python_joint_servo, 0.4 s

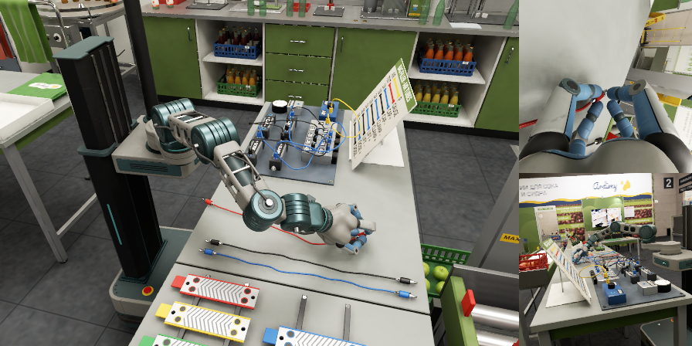R joints 53 -7 70 51 -63 25 10, 721 -317 891, 67 47 -57, 74 -35 58, 19, tips 0 -21 156, 16 0 154, 0 17 154, -19 0 155. Torso joints 569. Base. Camera 572 -1043 1584, -14 80 -59, 99 17 -1
arm.servo_j([0.923, -0.114, 1.218, 0.899, -1.105, 0.438, 0.183])
arm.gripper.move(0.019)
arm.move_thumb(0.000, -0.021, 0.156)
arm.move_index(0.016, 0.000, 0.154)
arm.move_middle(0.000, 0.017, 0.154)
arm.move_ring(-0.019, 0.000, 0.155)
torso.move(0.569)
base.move(0.000, 0.000, 0.000)

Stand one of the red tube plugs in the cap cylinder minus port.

arm.servo_j([1.069, -0.323, 0.859, 1.342, -0.976, 0.399, 0.116])
arm.gripper.move(0.003)
arm.move_thumb(0.000, -0.017, 0.155)
arm.move_index(0.014, 0.000, 0.153)
arm.move_middle(0.000, 0.014, 0.153)
arm.move_ring(-0.014, 0.000, 0.153)
